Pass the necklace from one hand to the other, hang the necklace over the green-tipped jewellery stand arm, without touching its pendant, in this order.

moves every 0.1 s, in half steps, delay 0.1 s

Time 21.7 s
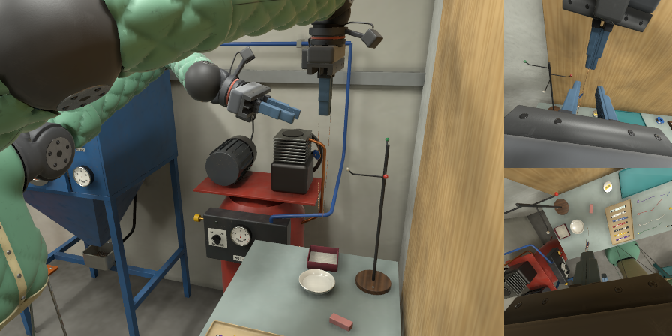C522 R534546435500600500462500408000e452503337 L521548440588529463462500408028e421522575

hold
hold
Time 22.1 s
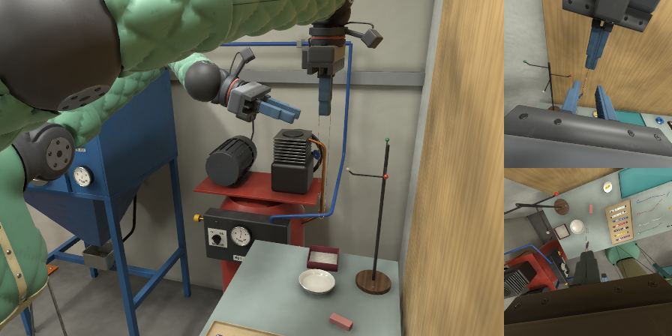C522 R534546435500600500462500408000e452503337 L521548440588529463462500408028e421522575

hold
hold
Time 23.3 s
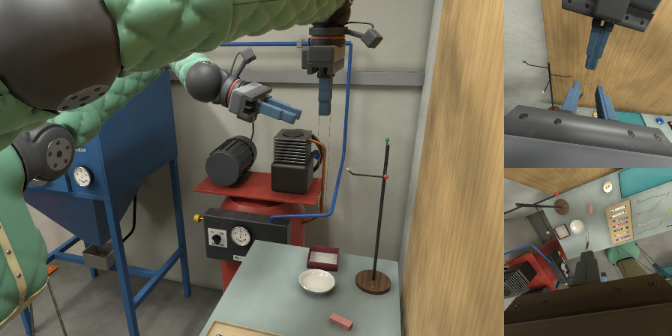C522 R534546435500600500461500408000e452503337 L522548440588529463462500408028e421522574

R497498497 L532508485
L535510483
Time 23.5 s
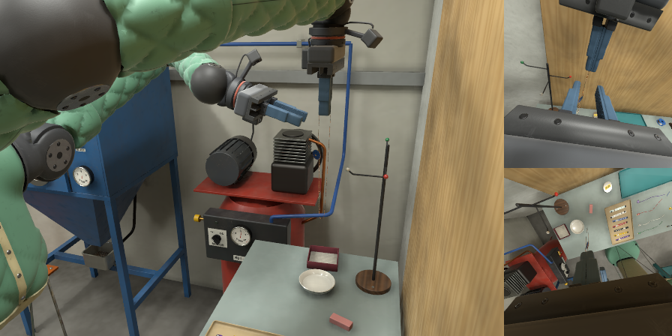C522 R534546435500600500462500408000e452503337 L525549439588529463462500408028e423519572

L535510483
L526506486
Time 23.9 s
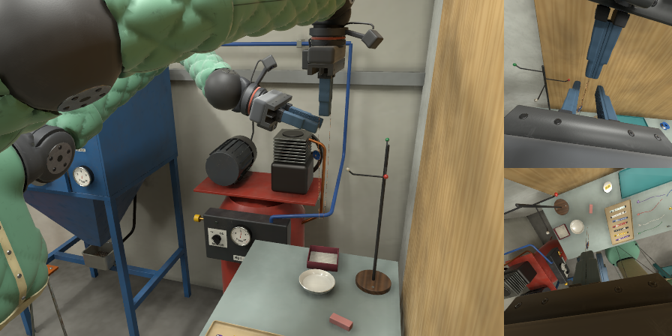C522 R534546435500600500462500408000e452503337 L532552436588529463462500408028e428515568

hold
L496496499
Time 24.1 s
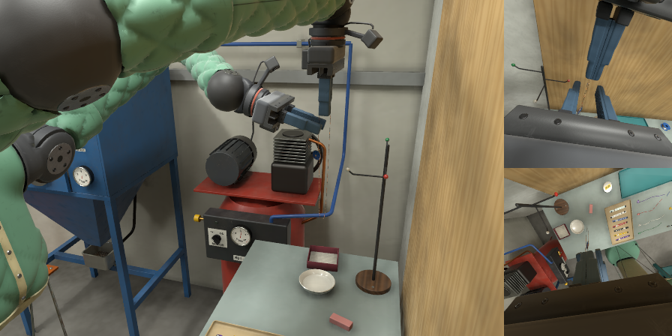C522 R534546435500600500461500408000e452503337 L533552436588529463462500408028e429514567

L495496497500500500472
L497496497
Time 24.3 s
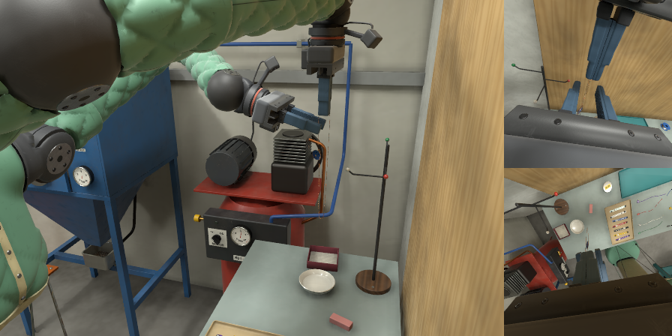C522 R533546435500600500461500408000e452503337 L533552436588529463462500408028e429514567

hold
hold
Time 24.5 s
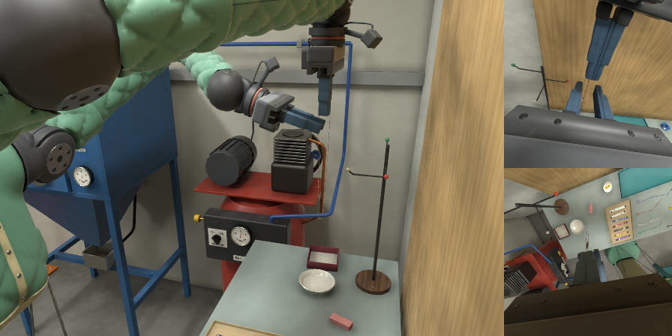C522 R534546435500600500461500408000e452503337 L533552435588529463462500408010e430514567

hold
hold
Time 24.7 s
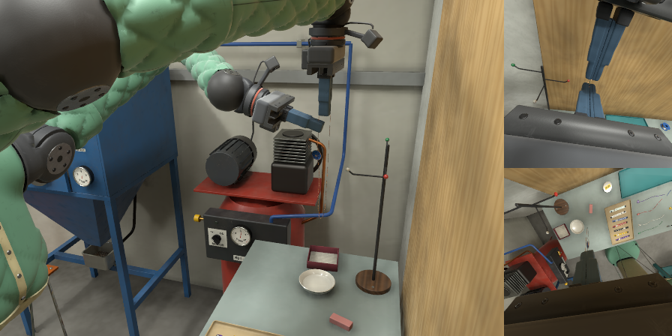C522 R534546435500600500461500408000e452503337 L533552435588529463462500408000e429514567

hold
hold
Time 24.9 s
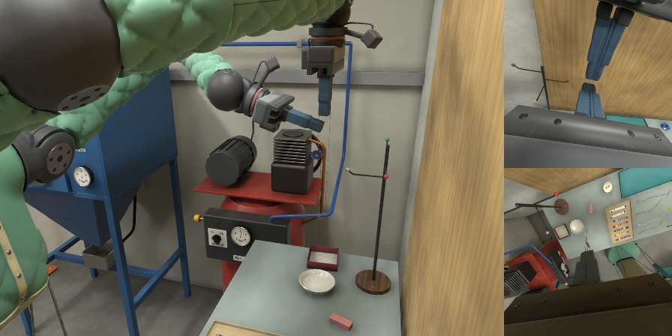C522 R534546435500600500461500408000e452503337 L533552435588529463462500408000e429514567

hold
hold
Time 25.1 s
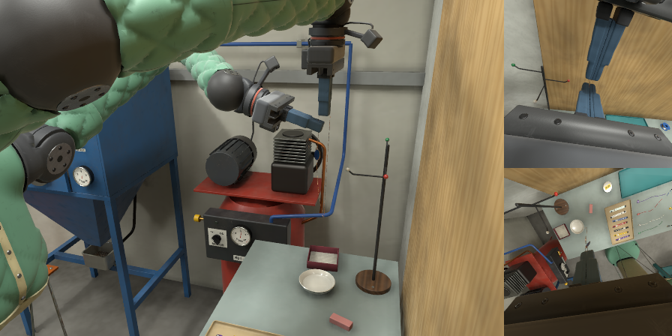C522 R534546435500600500462500408000e452503337 L533552435588529463462500408000e429514567

hold
hold
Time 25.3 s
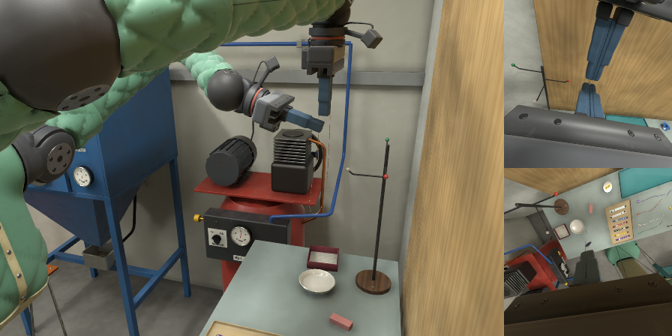C522 R534546435500600500462500408000e452503337 L533552435588529463462500408000e429514567

hold
hold
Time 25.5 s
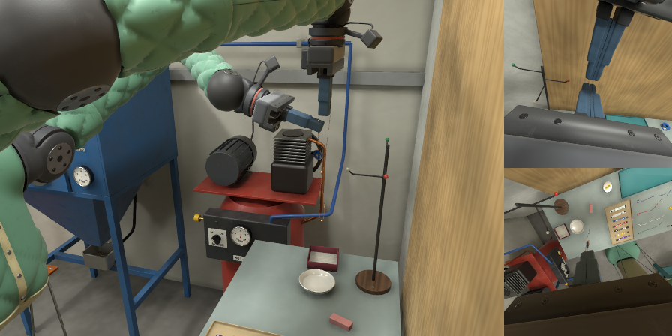C522 R534546435500600500461500408000e452503337 L533552435588529463462500408000e429514567

hold
hold
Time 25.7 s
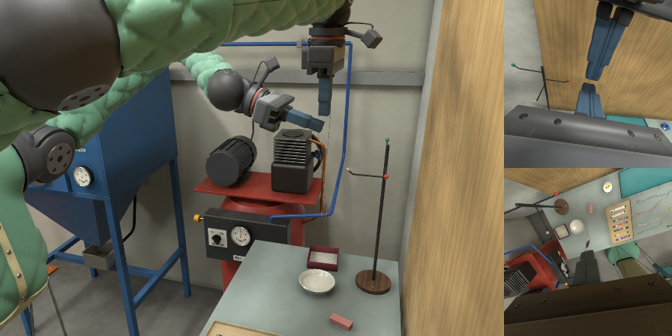C522 R534546435500600500461500408000e452503337 L533552435588529463462500408000e429514567

hold
hold
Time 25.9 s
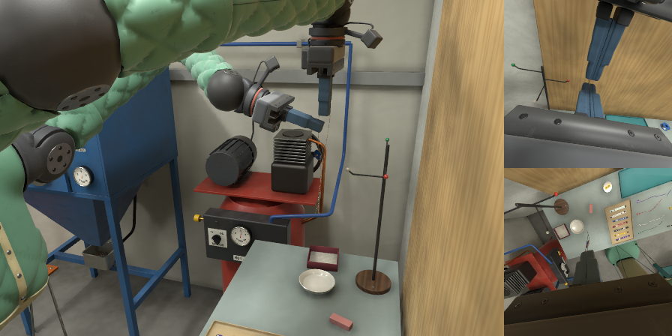C522 R534546435500600500461500408000e452503337 L533552435588529463462500408000e429514567

hold
hold
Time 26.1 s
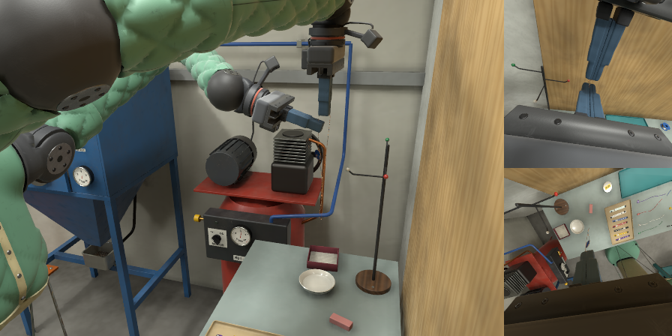C522 R534546435500600500462500408000e452503337 L533552435588529463462500408000e429514567

hold
hold
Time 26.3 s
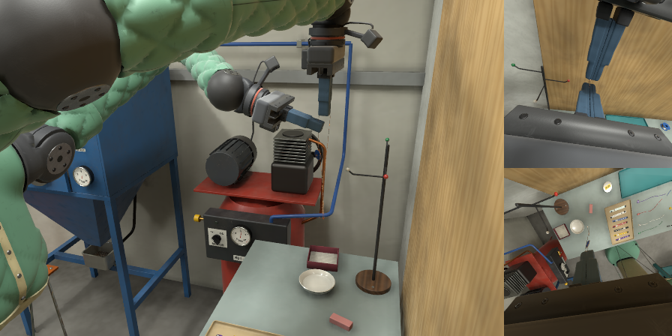C522 R534546435500600500461500408000e452503337 L533552435588529463462500408000e429514567

hold
hold
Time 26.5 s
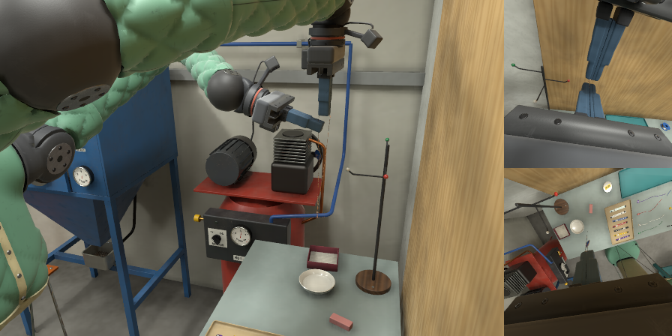C522 R534546435500600500461500408000e452503337 L533552435588529463462500408000e429514567

hold
hold
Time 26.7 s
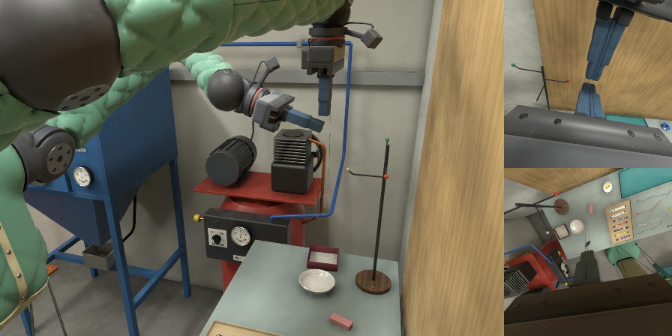C522 R534546435500600500462500408000e452503337 L533552435588529463462500408000e429514567

hold
hold
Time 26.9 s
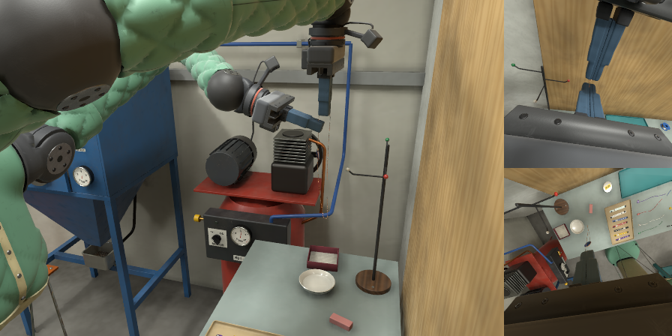C522 R534546435500600500461500408000e452503337 L533552435588529463462500408000e429514567

hold
R496496499500500500528
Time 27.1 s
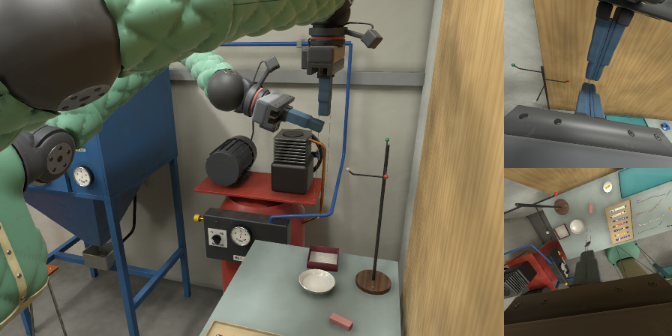C522 R534546435500600500462500408000e452503337 L533552435588529463462500408000e429514567

hold
hold
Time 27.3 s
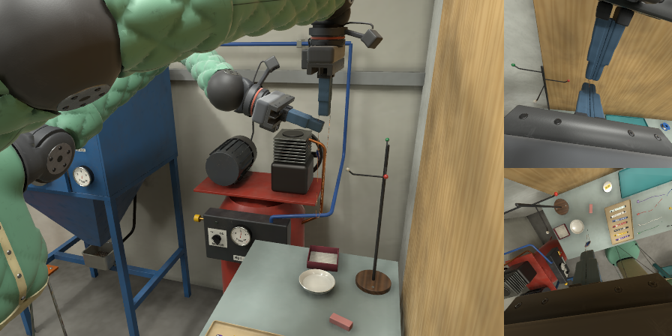C522 R534546435500600500462500408000e452503337 L533552435588529463462500408000e429514567

hold
hold
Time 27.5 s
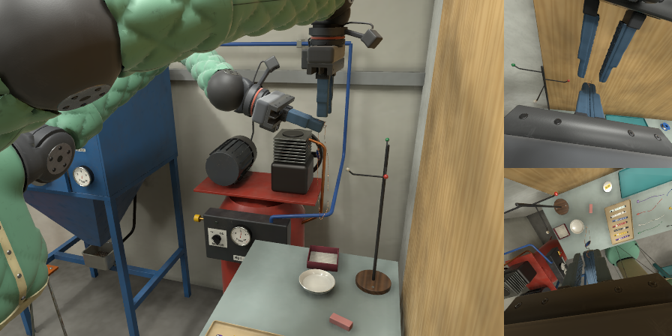C522 R534546435500600500462500408028e452503337 L533552435588529463462500408000e429514567

hold
R495494495
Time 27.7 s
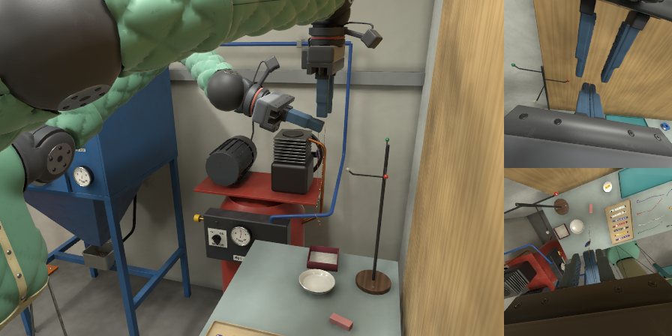C522 R534546435500600500462500408028e452503337 L533552435588529463462500408000e429514567

R491482486
R484464474
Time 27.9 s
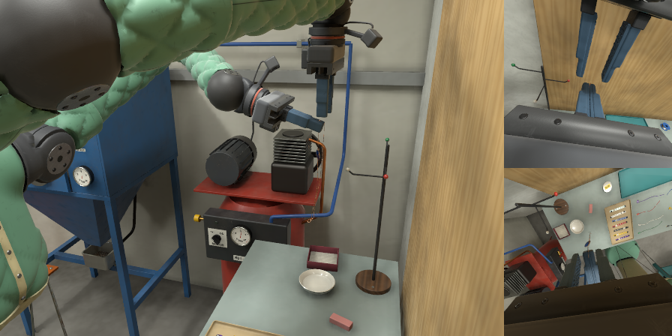C522 R533545435500600500462500408028e452503337 L533552435588529463462500408000e429514567

R471450456
R459442439 L496496499
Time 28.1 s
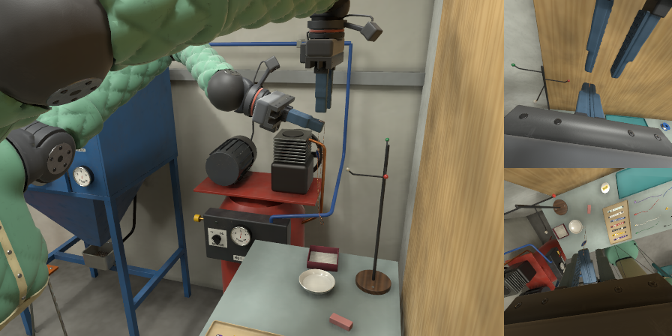C522 R532541432500600500462500408028e451501335 L533552435588529463462500408000e429514567

R454446425 L496498507502500500500
R453454421e477478439 L500502516501500502500
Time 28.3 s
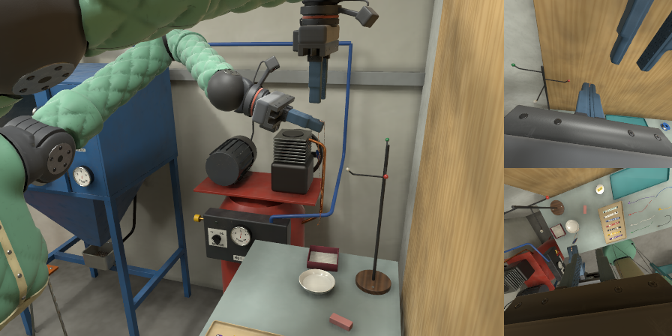C522 R528535425500600500462500408028e449497328 L533552436588529463462500408000e429514567

R453460421 L503506530503500507500
R452462423 L504508542504498509500
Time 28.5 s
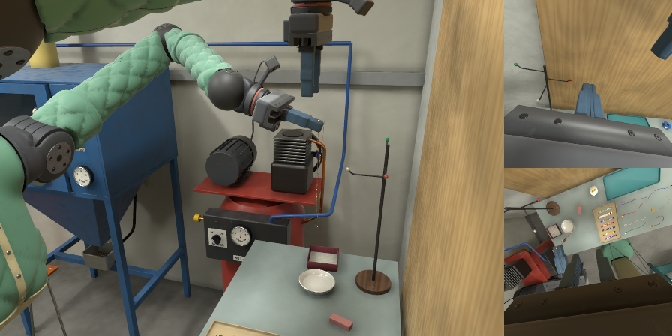C522 R523531416500600500462500408028e445494319 L533553438588531463462500408000e428515568

R459470437 L506510555504498511500
R470474452 L507514565505498515500
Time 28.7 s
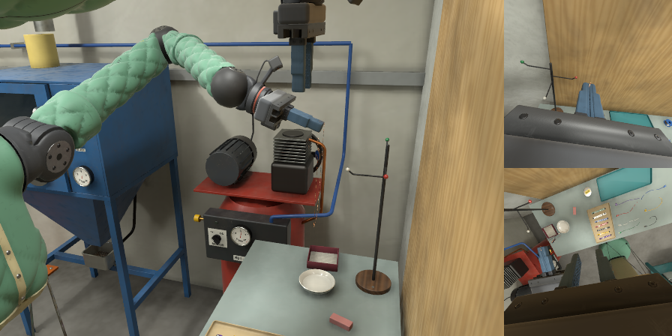C522 R518528409500600500461500408028e441491311 L534554443587535464462500407000e425517570

R483486475 L511516575506498518500e461496516
L516518582508496518500
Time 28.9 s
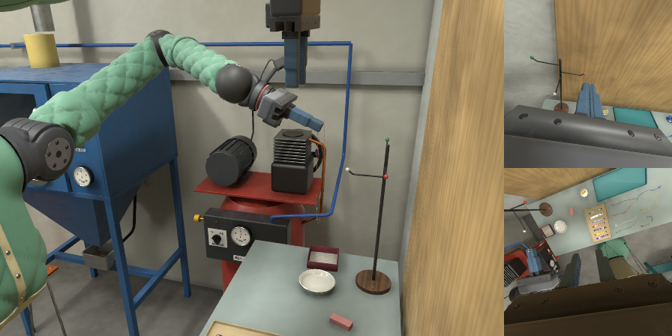C522 R516526405500600500461500408028e439490306 L535556450585540465462499407000e421520574

L525520588510496521500
L533522588509496525500
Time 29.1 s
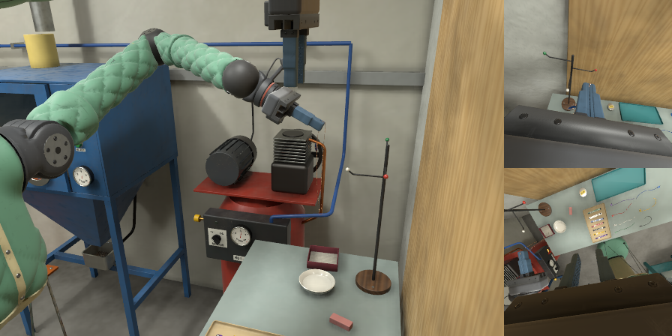C522 R516525404500600500461500408028e438490305 L538559459582547467463499407000e416519575

R497498495 L543522586511496525500
L550522577511496525500
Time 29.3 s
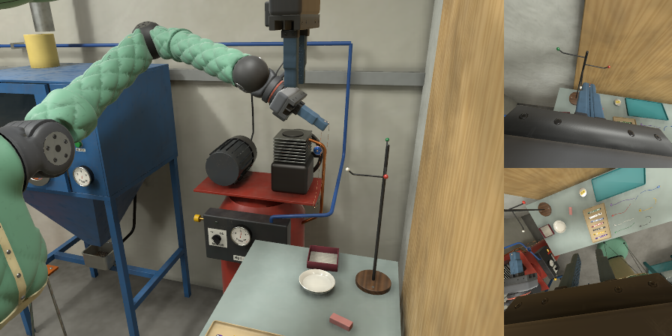C522 R516526404500600500461500408028e438490305 L542561469578555470465499406000e412514575

L559520565511496523500
L565516554509496523500
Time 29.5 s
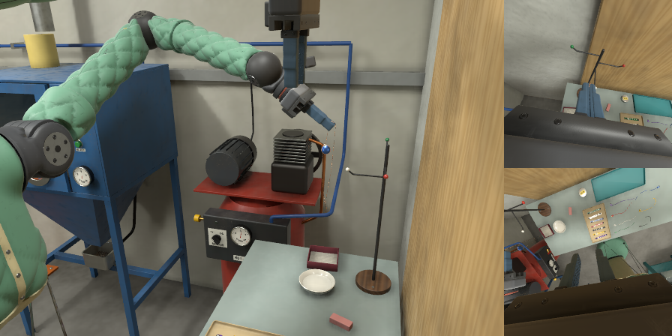C522 R516526404500600500462500408028e438490304 L548564476573563473466499406000e411506571

L573516540507496522500
L576512526508496520500
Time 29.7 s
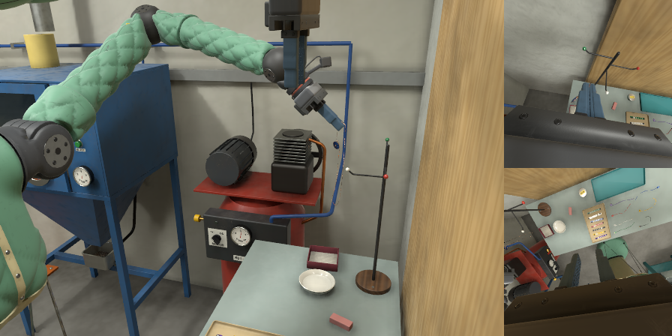C522 R516526404500600500462500408028e439490304 L555566482568569476467499406000e414502567

L575508512507496516500
L571502502507498514500
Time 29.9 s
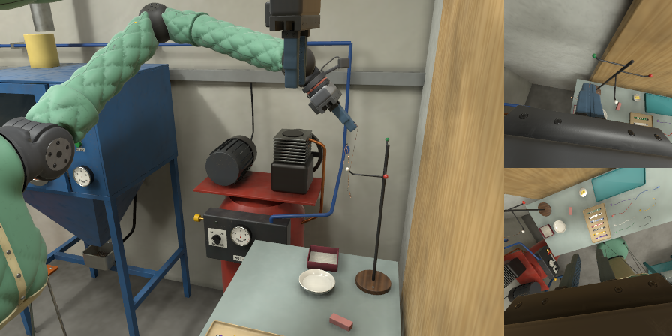C522 R516526404500600500462500408028e439490305 L564568484563575478468499405000e421501564

L560500498506498512500
L551498493504498509500
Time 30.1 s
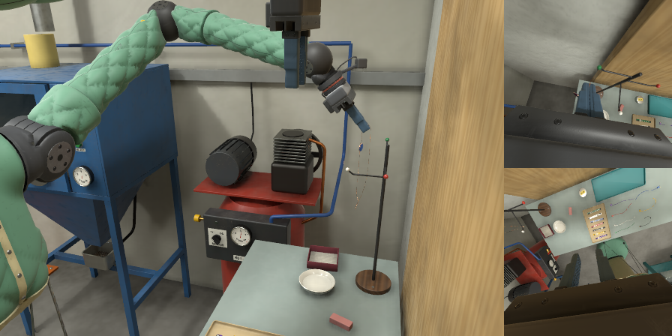C522 R516526404500600500462500408028e438490304 L572568485559578480469500405000e429499559

R494496501 L539498491503498505500
L533498489501500504500
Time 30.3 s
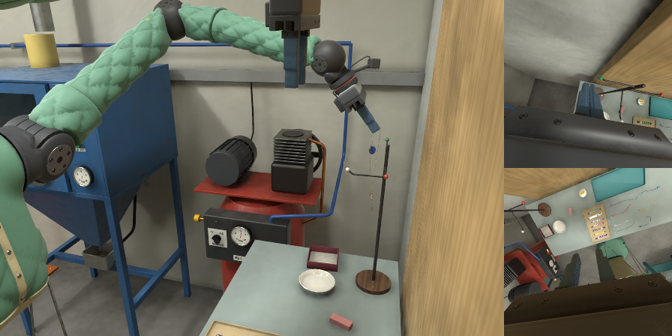C522 R516526404500600500461500408028e438490304 L577569484556581482469500405000e435498554

L523496489501500502500
L516496492
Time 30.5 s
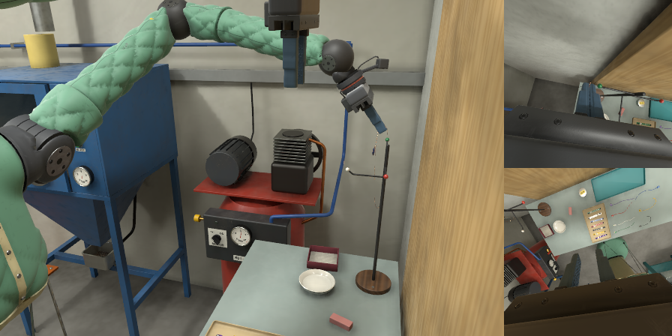C522 R516526404500600500461500408028e438490304 L581569483555582482469499405000e439498551

L506494493500500500500
hold
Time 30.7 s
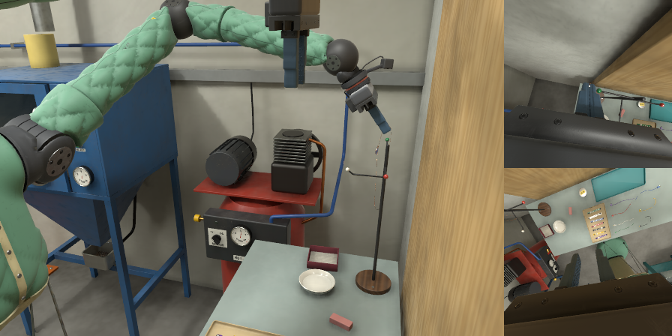C522 R516526404500600500462500408028e438490305 L583569482555582482470500405000e441497550

hold
hold
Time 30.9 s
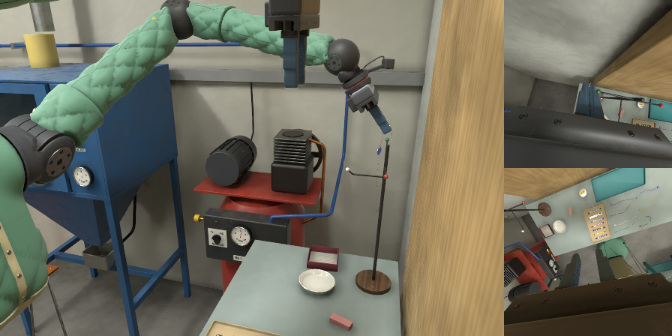C522 R516526404500600500461500408028e438490304 L583569482555582482469500405000e441497549

hold
hold
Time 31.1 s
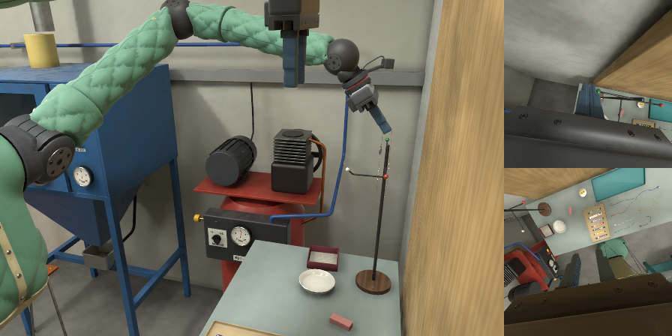C522 R516526404500600500461500408028e438490304 L583569482555582482469500405000e441497549

hold
L496496501
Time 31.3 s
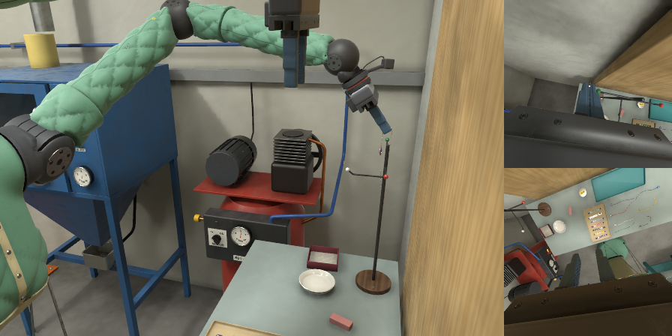C522 R516526404500600500461500408028e438490304 L583569482555582482469500405000e441497549

R497496497
hold
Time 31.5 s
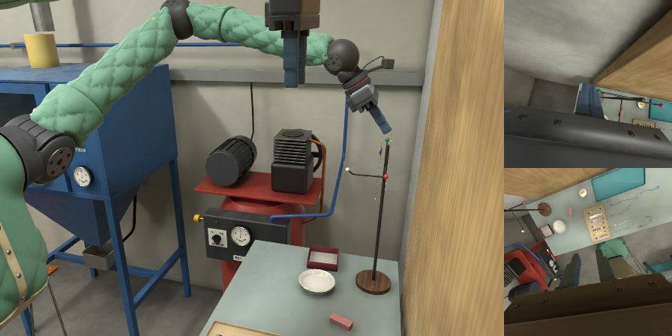C522 R516526404500600500461500408028e438490304 L583569482555582482469500405000e441498550

hold
hold
